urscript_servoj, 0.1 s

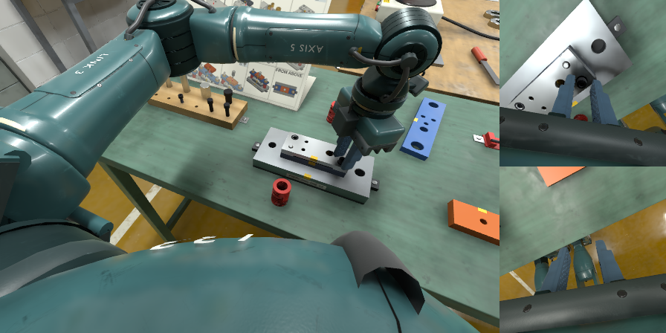R joints 102 72 -81 133 -73 102 -103, 309 -266 146, 0 0 -100, -23 -97 0, 36. L joints 91 11 -87 93 -90 94 -153, 427 -20 74, 1 1 -100, -81 -59 -2, 22. Torso joints 333. Base. Head 24 52. Camera 98 31 404, 56 25 -79, 41 -91 0
servoj([1.7777, 1.2610, -1.4087, 2.3287, -1.2772, 1.7839, -1.8013]) # right
rq_move(172) # right
servoj([1.5873, 0.1998, -1.5175, 1.6154, -1.5680, 1.6328, -2.6697]) # left
rq_move(203) # left
set_torso([0.333])
set_base([0.000, 0.000, 0.0000])
set_head([0.4198, 0.9091])

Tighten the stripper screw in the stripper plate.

servoj([1.5851, 0.1995, -1.5148, 1.6173, -1.5669, 1.6309, -2.2294]) # left
